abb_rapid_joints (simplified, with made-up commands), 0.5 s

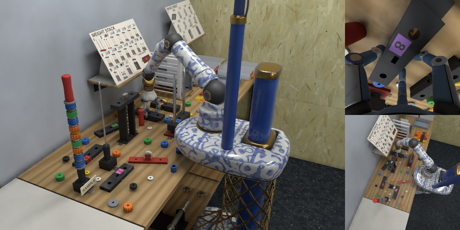R joints 24 54 -1 87 1 39 62, 543 -217 36, 1 -1 -100, 6 -100 1, 56, tips 0 -47 147, 21 19 145, -29 16 145. Torso joints 586. Base. Camera -392 1320 955, 40 -79 -46, -89 -45 0
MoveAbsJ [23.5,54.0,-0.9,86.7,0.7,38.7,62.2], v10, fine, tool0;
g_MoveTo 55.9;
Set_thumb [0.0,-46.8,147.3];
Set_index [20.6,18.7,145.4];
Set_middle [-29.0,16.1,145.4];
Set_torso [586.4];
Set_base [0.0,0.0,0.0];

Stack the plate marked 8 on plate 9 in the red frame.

MoveAbsJ [23.8,53.0,-0.8,86.8,0.9,39.9,62.1], v20, fine, tool0;
g_MoveTo 40.4;
Set_thumb [0.0,-12.8,137.0];
Set_index [11.8,-8.4,135.3];
Set_middle [-24.5,-2.3,140.5];
Set_base [0.0,-0.1,0.0];
